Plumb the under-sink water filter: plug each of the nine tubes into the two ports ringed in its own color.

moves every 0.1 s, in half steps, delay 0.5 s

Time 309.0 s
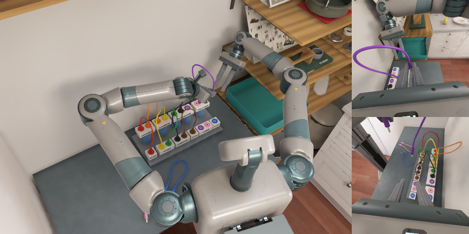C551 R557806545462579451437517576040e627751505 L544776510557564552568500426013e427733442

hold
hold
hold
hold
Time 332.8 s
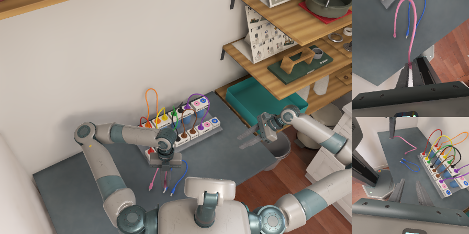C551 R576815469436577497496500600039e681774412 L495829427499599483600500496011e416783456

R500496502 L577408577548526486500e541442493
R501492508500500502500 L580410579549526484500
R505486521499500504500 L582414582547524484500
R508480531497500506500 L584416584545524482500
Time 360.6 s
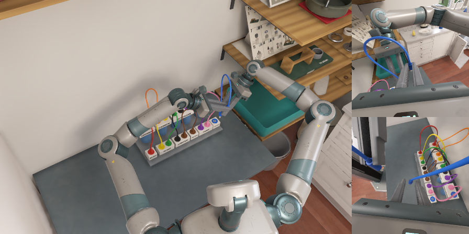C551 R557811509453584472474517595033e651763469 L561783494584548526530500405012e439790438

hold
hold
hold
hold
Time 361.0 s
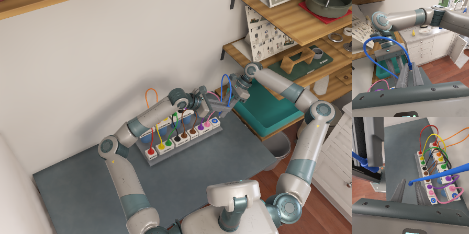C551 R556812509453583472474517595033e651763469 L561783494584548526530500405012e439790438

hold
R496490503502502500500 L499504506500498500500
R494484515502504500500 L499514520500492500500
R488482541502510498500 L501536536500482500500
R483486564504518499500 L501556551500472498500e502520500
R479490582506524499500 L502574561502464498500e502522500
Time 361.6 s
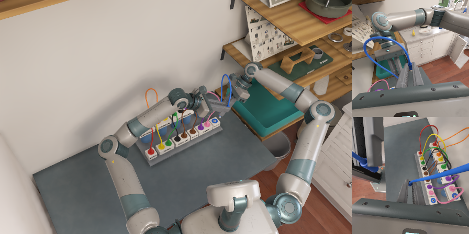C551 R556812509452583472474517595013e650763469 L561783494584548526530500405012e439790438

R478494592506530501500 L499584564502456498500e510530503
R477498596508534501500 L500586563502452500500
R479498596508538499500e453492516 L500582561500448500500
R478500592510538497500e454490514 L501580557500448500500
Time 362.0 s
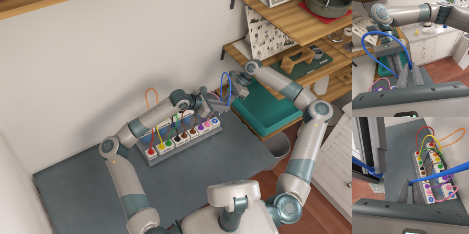C551 R555810516451584476480516597013e647762471 L561789500581548534539500408012e439792439

R478504590510540497500e454492514 L499578556502446498500
R478510588510540497500e453500516 L499580554502446498500
R480518586508540497500e451504518 L499578552502444498500
R481530584508538497500e449508517 L499580552502446500500
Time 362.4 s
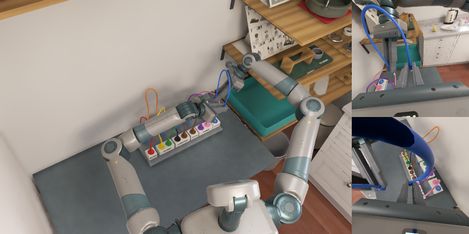C551 R551810533448585489499513599013e639761474 L561805513568548555563500422012e442798440

R481542578508538497500 L497582552502446500500
R485558571508538497500 L497586552502448500500
R486568563506536497500 L495590550500448500500
R487580551506532497500 L497596552500450500500e605552498
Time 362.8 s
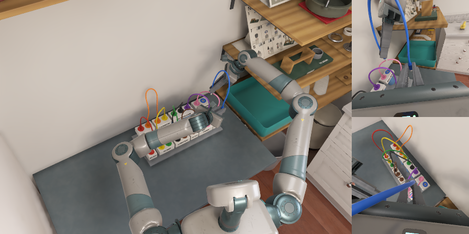C551 R547812550449586506524508597013e632760476 L562820523547547575585499447012e454810442

R489590539506528497500 L495602552500454502500e604546494
R492594527504520497500 L495606552502466502500e590542490
R496592518502512498500 L496602548500478502500e573538485
R497578510 L497590540e552532487
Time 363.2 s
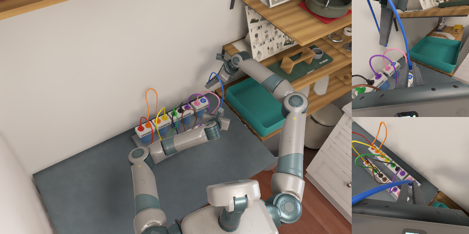C551 R544821564453586521545503589013e625763479 L562836533521546586597499477012e471821443

R497564504 L496576532500496500500e538524489
R498544498 L497554520
R499526496 L496536512
R499512496 L497516504
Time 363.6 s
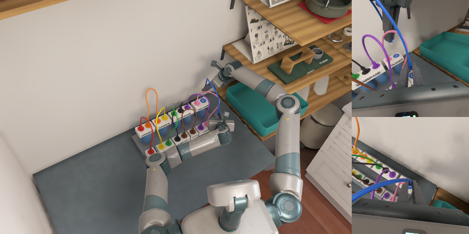C551 R543839570458586529557500582013e621770481 L562854543500546589600500500012e487829442

hold
hold
L498498498
hold
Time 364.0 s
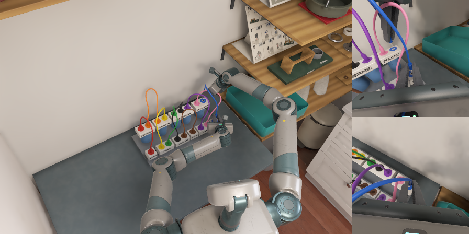C551 R543849571458586529558500582013e620775482 L561866548499546589600500502012e492833440

hold
hold
R499496496
hold
R499496496
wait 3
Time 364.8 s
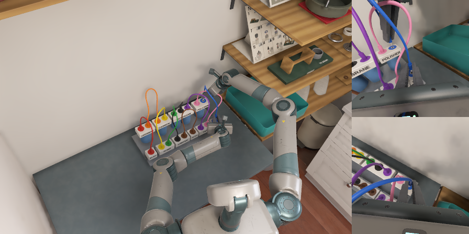C551 R543849571458586529558500582013e620775483 L561867549499546589600500501012e492833440

L498498498
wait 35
R499500496 L499500496
R499504496 L499504496
R501508496 L499510496
R500510498 L499512496
R500512498 L499512496
R499512496 L500510498
R499510496 L498508498
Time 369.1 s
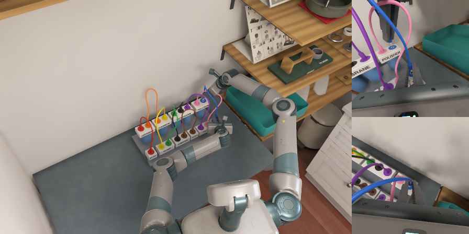C551 R543850571458586529558500582013e620776482 L561867549499546589600500501012e492834440

R499508496 L498506498
L498504498
L498504498
hold
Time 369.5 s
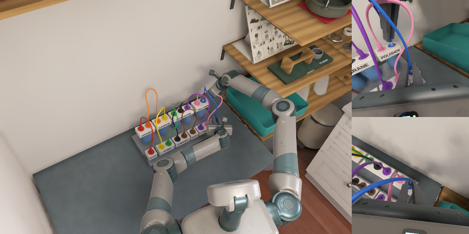C551 R543852571458586529558500582013e620777483 L561870548499546589600500501012e492835439

hold
R499514496 L498512498
R499524496e485514504 L498520498
R499530496 L498526498
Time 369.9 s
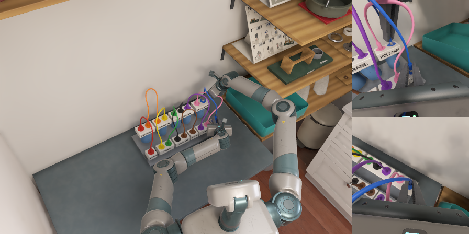C551 R543852571458586530558500582013e620778483 L561870548499545589600500501012e493835439

R499536496 L498526498
R499538496 L498530498
R499540496 L498534500494500499500
R498546498 L498538500
R498550498 L498540500
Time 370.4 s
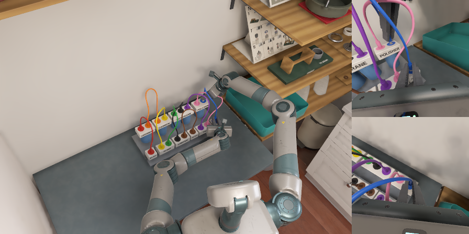C551 R543853571458585530558500582013e620778483 L561872548499544590600500502012e493837438

R498552498 L498538500
R498554498
R498554498495500495500 L498540500
hold
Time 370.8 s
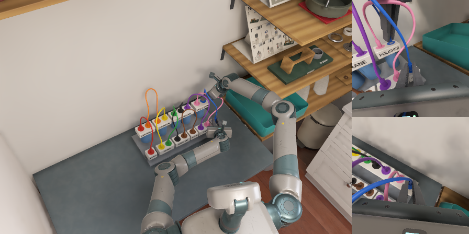C551 R543854571457585531558499581013e620779483 L561873548498543590600500502012e494838437

hold
hold
hold
R499532496 L496526499
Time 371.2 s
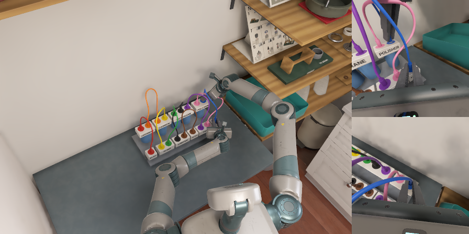C551 R543855571457584532558499581013e619781483 L561873548498542591600500502013e495838437

R499522496 L496516499e495490505
R497510496 L496506497
R497498496 L496498497
R497494496 L498494498
R497490496 L498490498
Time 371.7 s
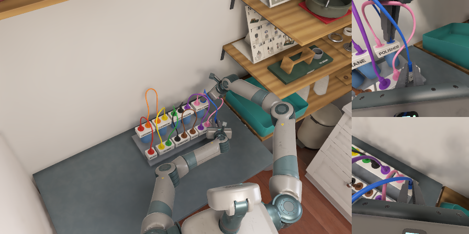C551 R543856571457585532558499581013e619781483 L561874548498542591600500502012e495839437

hold
hold
hold
R499492496500500498510 L498492498502500500510
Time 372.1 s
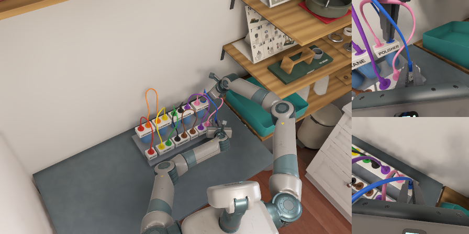C551 R543856571458585530558500582013e620779483 L561874548499545589600500501012e493837438

R499496496 L498496498
hold
R499504496 L499504496
R503494494 L497496490
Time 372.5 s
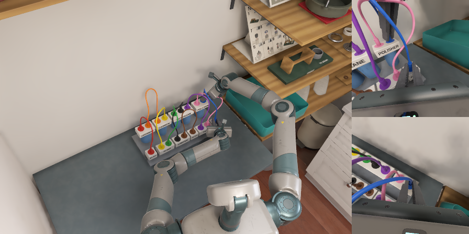C551 R543856571458586529558500582013e620779483 L561874548499547588600500501012e493836438

R507482491 L497488475
R516460484e515472494 L496472455
R521440477 L498458437
R526422471 L494444425498502500500e453496502
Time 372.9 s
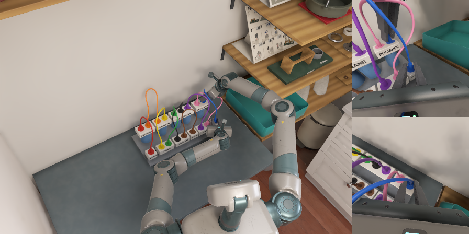C551 R543855571459586529558500582023e619778483 L561873548499546589600500502022e493836438

R529414467500500500517 L493436416494508499517e447490505
R529410467 L491428418488516500500e436472512
R525406467 L488426422482526502500e426462512
R521404466 L487422430475532503500e423444516
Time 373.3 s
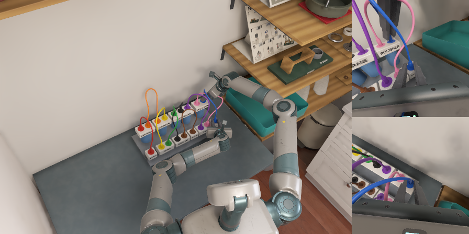C551 R545851570459586529558500582023e623773482 L561871543499546589600500501022e489838438

R519402466 L485422433473536504500e427434517
R515402466 L484418437471538506500
R512402467 L484418441473536506500
R510402467 L485422450477530507500
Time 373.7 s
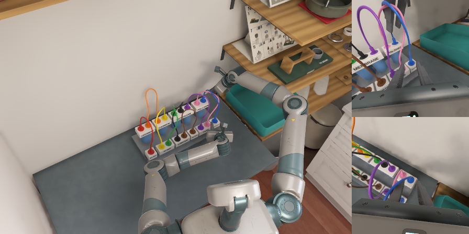C551 R550836565459586530558500581040e631763477 L560859529505550586600500495039e477834439

R508404467e507458481 L485434460483524506500
R504404468e500456482 L490450472489516505500
R502408470e496458483 L490466483494510501500
R497416473 L495480489
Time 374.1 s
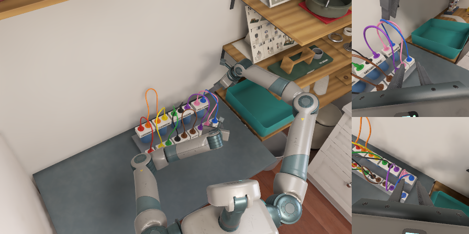C551 R553818559459586530558500581040e637755473 L557845517520564574596500473039e464822442

R497430477 L497490494
R496450481
R498466488
R497482492
